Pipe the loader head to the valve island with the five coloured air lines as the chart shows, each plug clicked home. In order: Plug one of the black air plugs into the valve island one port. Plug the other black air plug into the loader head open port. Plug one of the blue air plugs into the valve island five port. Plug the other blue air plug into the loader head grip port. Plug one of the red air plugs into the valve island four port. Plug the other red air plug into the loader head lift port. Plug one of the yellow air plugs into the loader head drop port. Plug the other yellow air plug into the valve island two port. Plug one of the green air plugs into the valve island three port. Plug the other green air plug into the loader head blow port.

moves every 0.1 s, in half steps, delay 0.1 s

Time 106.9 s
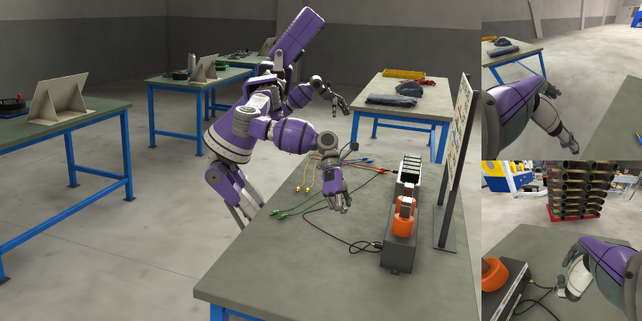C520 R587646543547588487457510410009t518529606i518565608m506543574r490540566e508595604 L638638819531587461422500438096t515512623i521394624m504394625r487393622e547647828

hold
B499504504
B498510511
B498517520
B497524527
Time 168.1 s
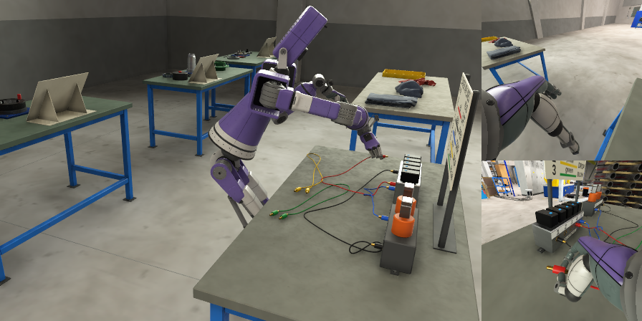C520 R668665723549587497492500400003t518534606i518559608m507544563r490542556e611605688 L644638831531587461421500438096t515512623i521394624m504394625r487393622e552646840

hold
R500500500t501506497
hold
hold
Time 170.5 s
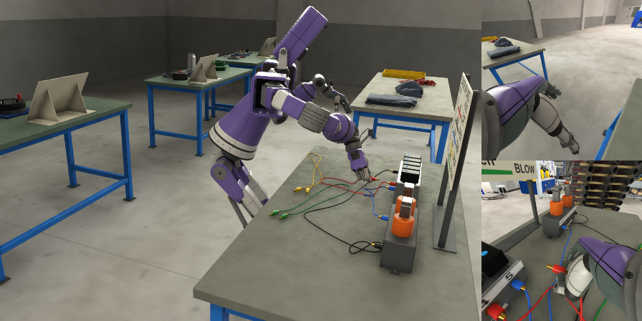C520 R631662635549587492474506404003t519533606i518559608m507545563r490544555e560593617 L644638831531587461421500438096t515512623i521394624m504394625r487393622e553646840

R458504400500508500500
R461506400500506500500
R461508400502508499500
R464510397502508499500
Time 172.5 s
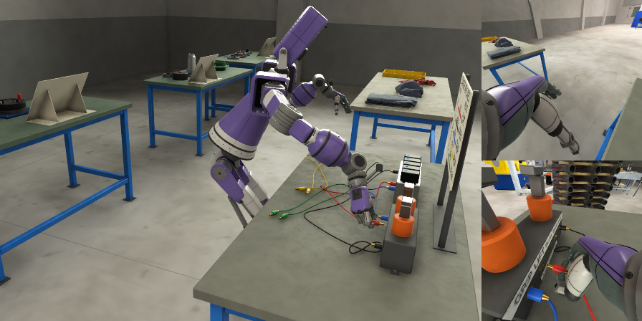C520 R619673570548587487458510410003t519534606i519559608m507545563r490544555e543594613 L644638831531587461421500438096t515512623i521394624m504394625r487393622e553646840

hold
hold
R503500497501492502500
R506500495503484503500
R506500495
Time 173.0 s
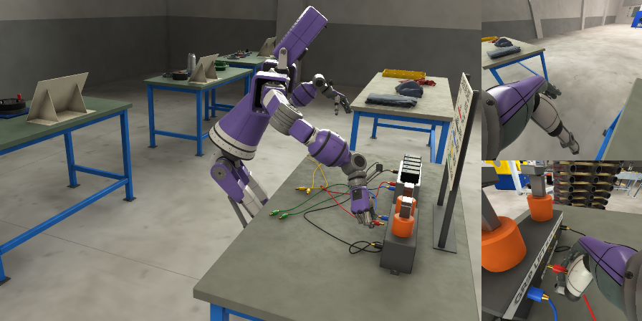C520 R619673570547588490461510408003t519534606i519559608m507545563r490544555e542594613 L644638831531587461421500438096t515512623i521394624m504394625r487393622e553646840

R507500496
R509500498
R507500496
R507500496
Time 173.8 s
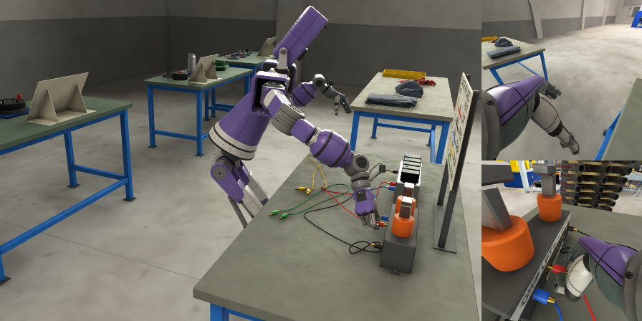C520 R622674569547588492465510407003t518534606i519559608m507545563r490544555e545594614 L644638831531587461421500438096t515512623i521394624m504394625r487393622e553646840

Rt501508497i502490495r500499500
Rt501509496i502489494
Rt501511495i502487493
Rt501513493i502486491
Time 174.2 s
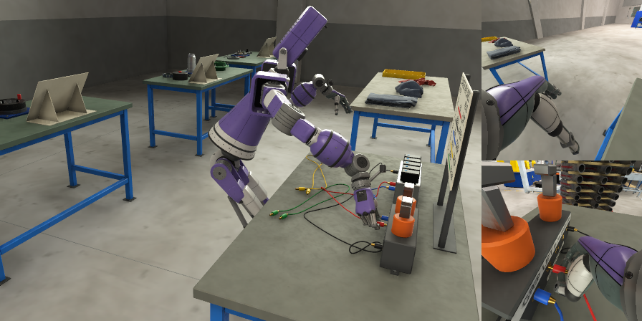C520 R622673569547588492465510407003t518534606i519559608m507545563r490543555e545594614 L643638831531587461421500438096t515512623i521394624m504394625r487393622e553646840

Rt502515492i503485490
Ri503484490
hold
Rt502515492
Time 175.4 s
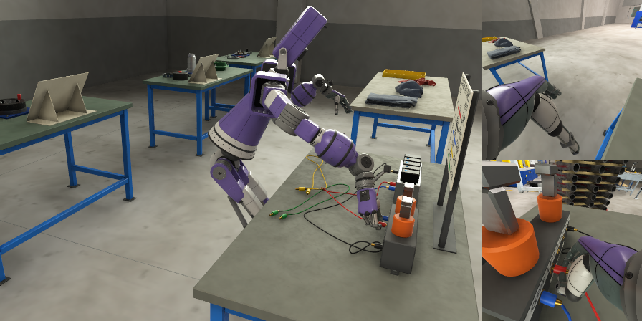C520 R624674568546588489459510410002t516534605i518558607m507545563r490543555e550594615 L643638831531587461421500438096t515512623i521394624m504394625r487393622e553646840

R520498496
R517500496
R512500498
R507500499502498499500
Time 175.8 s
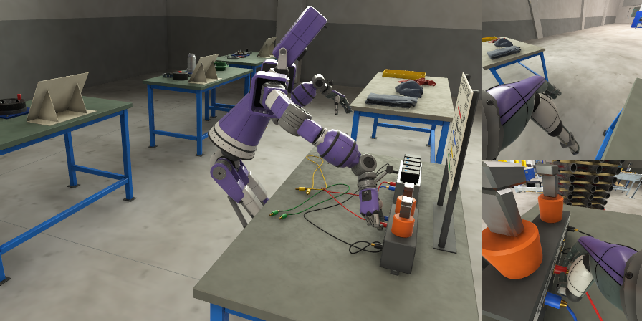C520 R625673568545588488457510410002t516534605i518558607m507545563r490543555e551595615 L643638831531587461421500438096t515512623i521394624m504394625r487393622e553646840

R503500503502496499500
R498500504500494500500
R495500504500492500500
hold
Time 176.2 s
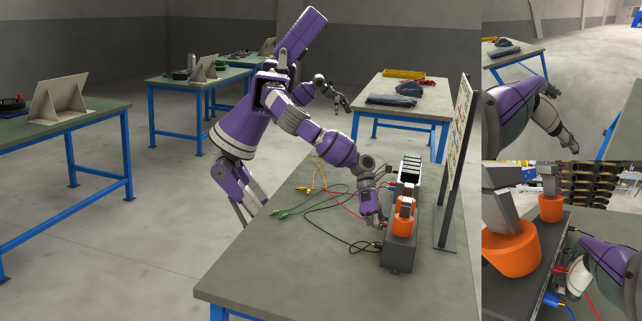C520 R625673568546588490460511409002t518534606i518558607m507545563r490543555e549594614 L644638831531587461421500438096t515512623i521394624m504394625r487393622e553646840

R497500503500498500500
hold
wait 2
R497498503t501508497i502492496
R497496503t499500500i500499500
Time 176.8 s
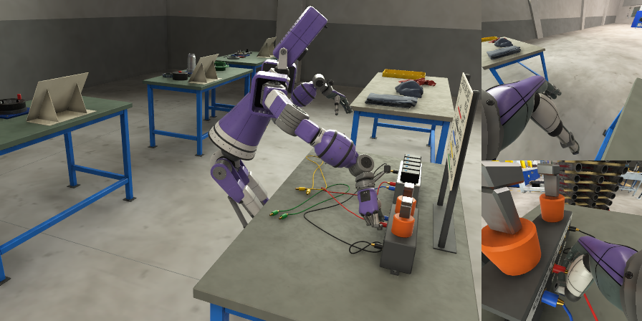C520 R625674568547588491461511408003t519534606i518558607m507545563r490543555e548594614 L644638831531587461421500438096t515512623i521394624m504394625r487393622e553646840

R496486501t500499500i500501500
R496474501t500498499i499501499
R490460506500498500500t500498500i500501499
R483448514500492500500t500496500i499504500m500500501r500500501
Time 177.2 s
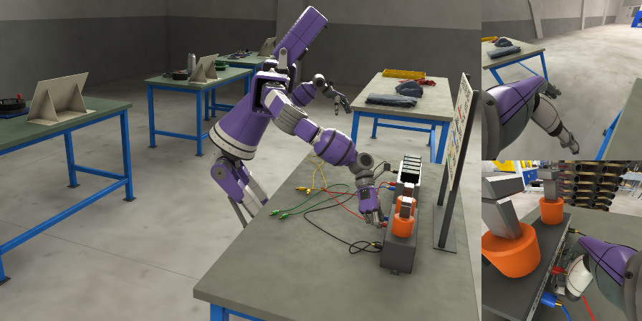C520 R624670568547588491462511408005t518532606i518560607m507545563r490543555e545593614 L644638831531587461421500438096t515512623i521394624m504394625r487393622e553646840

R471438527499484498500t499498500m500499505r500499505
R465432542497476500500m500499506r500499506
R468428553497470500500i500501500m500500506r500499505
R478426558497464500500i500501500m500500506r500499505
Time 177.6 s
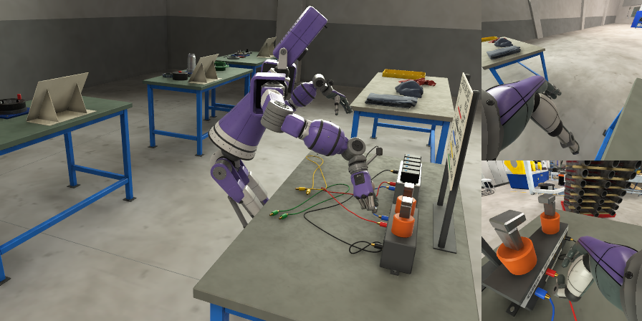C520 R618656576548588496475509404009t518529606i518564608m507544568r490542561e527591613 L643638831531587461421500438096t515512623i521394624m504394625r487393622e553646840

R488430560497462500500m500499505r500499504e435506513
R493432560497462500500r500499503e446510514
R499436558497464500500
R506438557497464497500
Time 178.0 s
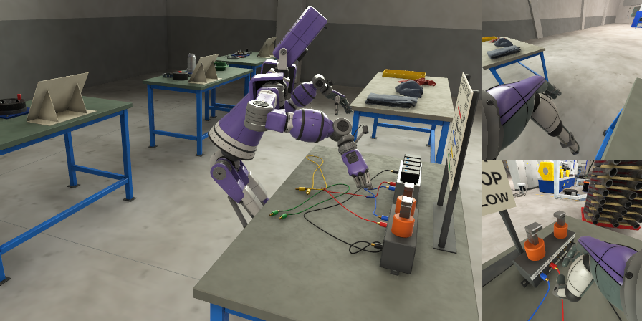C520 R615640589548588506501506400009t517529606i518565608m507543573r490540565e515592615 L644638831531587461421500438096t515512623i521394624m504394625r487393622e553646840

R510440559497462497500
R512440558497462497500
R512438561499462498500
R512438561499464498500
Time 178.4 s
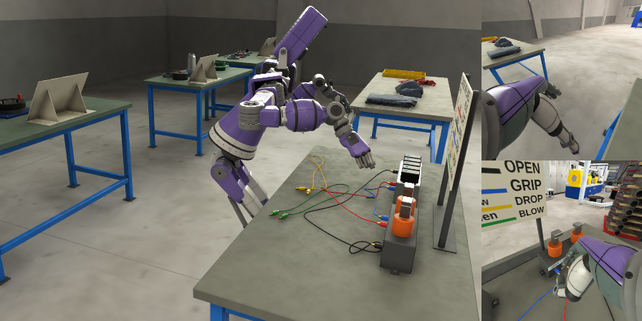C520 R617627602546587517529504404009t517529606i518565608m507543574r490540566e511592616 L644638831531587461421500438096t515512623i521394624m504394625r487393622e552646840

R512436561497464497500e506504501
R511434563497466497500e510506497
R509438558499472498500
R505446550499476498500
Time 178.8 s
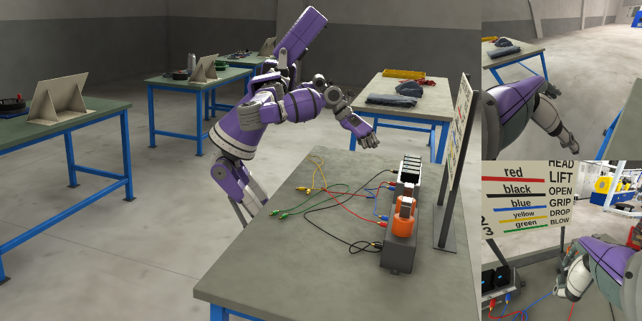C520 R619613616542587527552501415009t517529606i518565608m507543574r490540566e513593616 L643638831531587461421500438096t515512623i521394624m504394625r487393622e553646840

R502454543500482497500
R500462534502488499500
R500478518500494500500
hold
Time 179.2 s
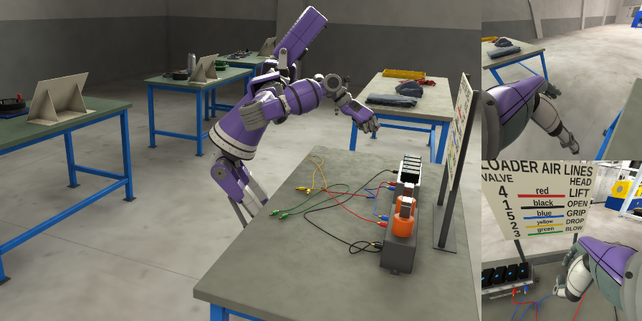C520 R619604624540586531562500421009t517529606i518565608m507543574r490540566e516592615 L643638831531587461421500438096t515512623i521394624m504394625r487393622e553646840

R500500500
hold
hold
R501500502503500500500
R501500504507502499500
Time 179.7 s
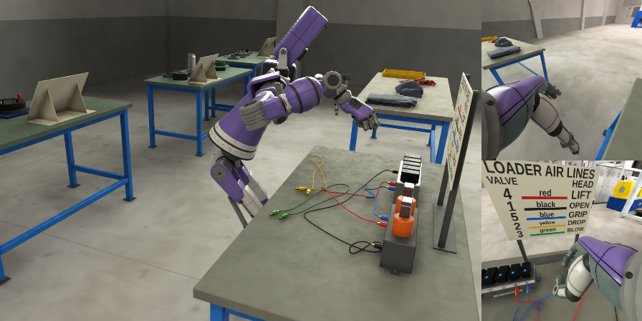C520 R619603625539586532562500421009t517529606i518565608m507543574r490540566e516592615 L644638831531587461421500438096t515512623i521394624m504394625r487393622e553646840

R502500512515504496500
R503500516522506495500
R505498522529508494500
R505494525536510493500e491492502 Le500498500
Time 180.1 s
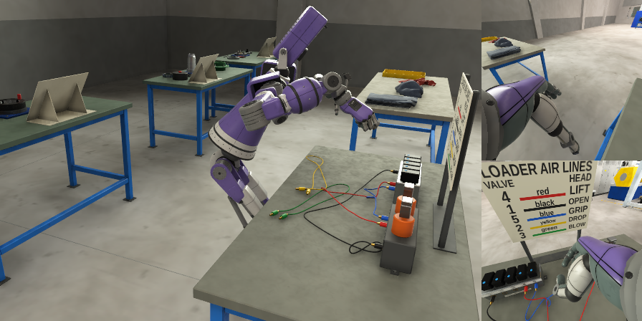C520 R620603628544579542559511420009t517529606i518565608m507543574r490540566e515592615 L644638831531587461421500438096t515512623i521394624m504394625r487393622e553646840

R506490529546512493500e488490505
R507486533553516492500e488490505
R508480535562520493500e488488505
R508474535570524493500e484482506
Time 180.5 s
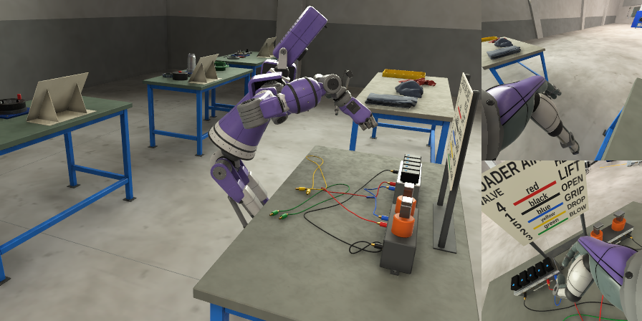C520 R621599636553556563550539423009t517529606i518565608m507543574r490540566e513589616 L644638831531587461421500438096t515512623i521394624m504394625r487393622e553646840

R509468532574526495500e485486504
R507462528581528497500e487484506
R511456522589532501500e487478506
R513452515595536504500e487474506
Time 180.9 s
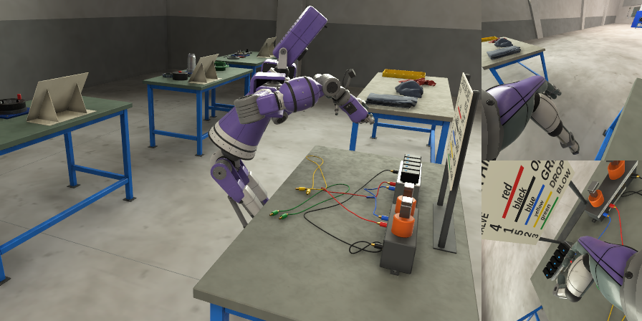C520 R624589643569513571536579451009t517529606i518565608m507543574r490540566e510585617 L644638831531587461421500438096t515512623i521394624m504394625r487393622e553646840

R514448507600536508500e490472506
R516446500608538511500e490470506
R516448492611540514500e491466508
R519450482616542517500e494462508
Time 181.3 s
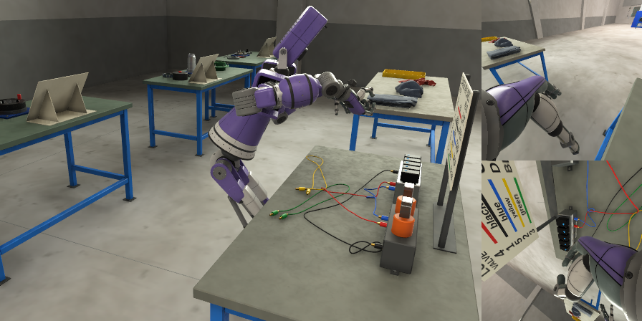C520 R628576642588474540522596516009t517529606i518565608m507543574r490540566e507578619 L644638831531587461421500438096t515512623i521394624m504394625r487393622e552646840

R523456478619540521500e499464506
R526460475623538520500e505460506
R533464477629538520500e514460504
R542468485633538516500e530468498
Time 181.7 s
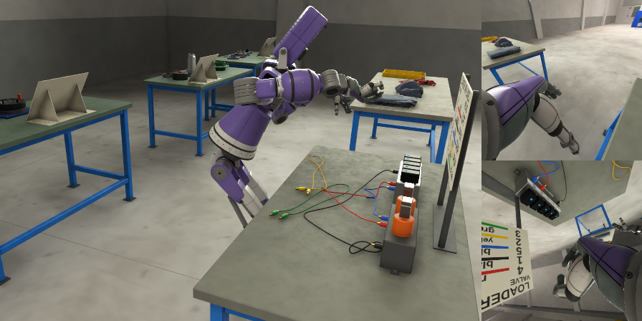C520 R635567635596478485524551583009t517529606i518565608m507543574r490540566e509569620 L643638831531587461421500438096t515512623i521394624m504394625r487393622e552646840

R553476498633536509500e542482491
R555486506622532502500
R550492510604528496500
R540494511591528494500
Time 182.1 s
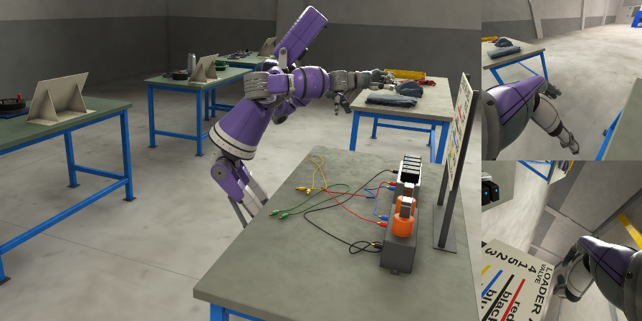C520 R646565634589512456546470584009t517529606i518565608m507543574r490540566e520569617 L644638831531587461422500438096t515512623i521394624m504394625r487393622e553646840

R528498505583528493500
R515500496581530494500e549566480
R500504482578528497500
R488510473578528500500e528564493
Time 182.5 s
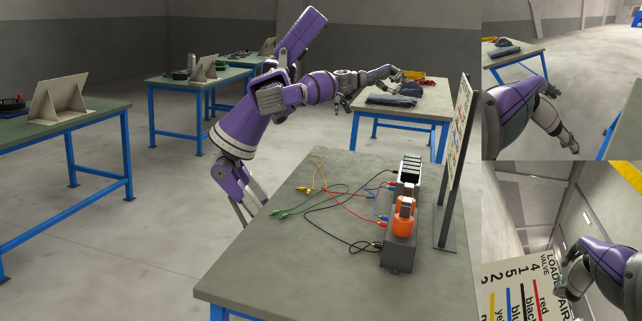C520 R649566633579540454559430540009t517530606i518565608m507543574r490540566e530581614 L644638831531587461421500438096t515512623i521394624m504394625r487393622e553646840

R480520470573526504500e525566495 Le499498498
R475534466573526507500e517560499
R469548466571524511500e503554500
R462552470568522513500e497550503
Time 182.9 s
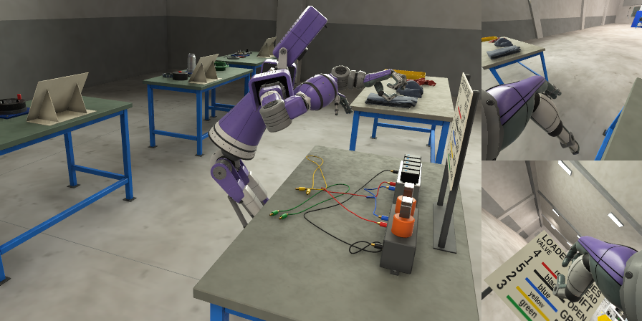C520 R643574627569566470566426486009t517530606i518565608m507543574r490540566e534594613 L644638831531587461421500438096t515512623i521394624m504394625r487393622e552646840

R458560475565522516500e494538505
R459564482562520518500e488530505
R458564488559520521500e488526505
R458562493556518521500e483522504
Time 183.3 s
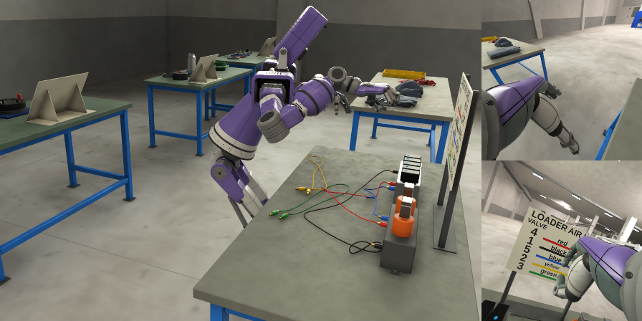C520 R634589623555583497569452446009t517530606i518565608m507543574r490540566e531603614 L644638831531587461421500438096t515512623i521394624m504394625r487393622e553646840

R456554498551516520500e480516504
R459550501545516520500e483514504
R464538501537514516500e488510505
R469532503531512516500e487506503
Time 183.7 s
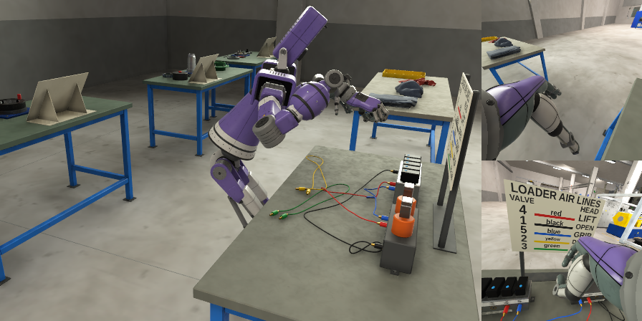C520 R624599624545587520566483427009t517530606i518565608m507543574r490540566e528607615 L644638831531587461421500438096t515512623i521394624m504394625r487393622e553646840

R473526502524510514500e488504502
R478516502516506510500e490500501
R487510503511504507500
R493506501505502503500
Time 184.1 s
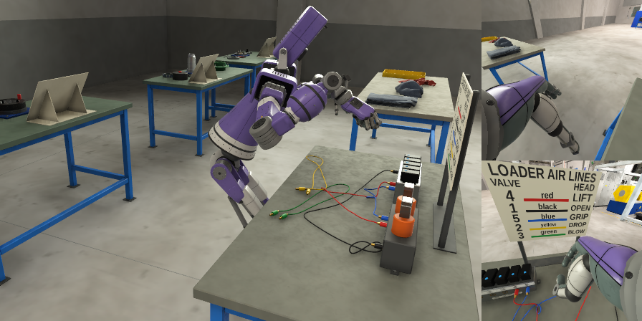C520 R619603625540587530562499422009t517530606i518565608m507543574r490540566e526608616 L643638831531587461421500438096t515512623i521394624m504394625r487393622e553646840

hold
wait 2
B499499500
B499497500
B498493500
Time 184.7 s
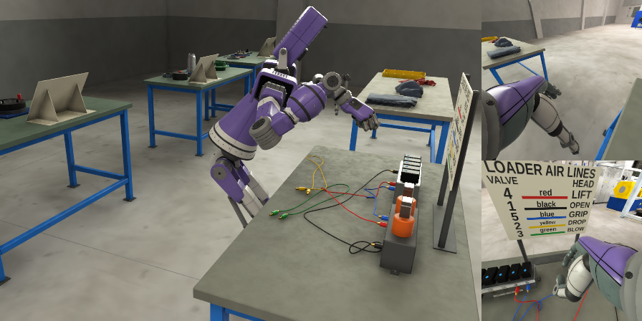C520 R619604625539587531562500422009t517530606i518565608m507543574r490540566e525608615 L643638831531587461421500438096t515512623i521394624m504394625r487393622e552646839

B497488500
B495484500
B494480500
B493476500
